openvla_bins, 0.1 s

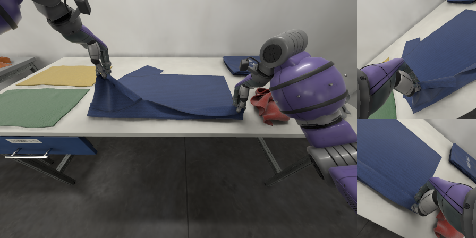R 234 -41 468, -2 89 45, 3 -45 89, 2, tips 17 41 123, 20 58 125, 4 58 124, -12 54 122. L -253 -153 409, -1 83 56, -2 56 -83, 0, tips 15 -44 122, 18 -59 125, 5 -55 124, -12 -51 122. Base. Head 0 46. Camera 1159, 0 -70 -72

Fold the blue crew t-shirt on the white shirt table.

128 132 124 128 128 128 0 128 128 128 128 128 128 128 128 128 128 128 128 128 132 124 128 128 128 0 128 128 128 128 128 128 128 128 128 128 128 128 134 128 128 128 128
